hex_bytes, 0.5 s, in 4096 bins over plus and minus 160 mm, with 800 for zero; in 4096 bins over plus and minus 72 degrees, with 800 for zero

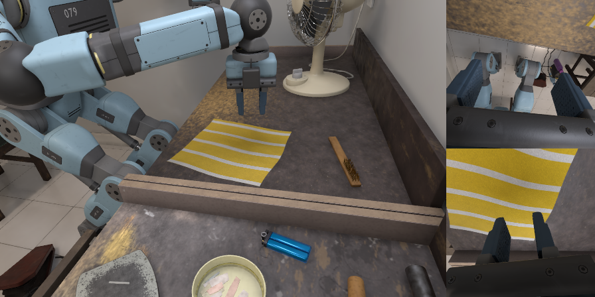R 41 254 544, -1 100 0, 100 1 -7, 33. L -53 146 875, 0 100 0, -25 0 -97, 94. Camera 357, -4 55 84, 100 8 0

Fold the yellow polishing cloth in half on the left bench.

A4FBACAED8027FDA69A62800800800800800800000
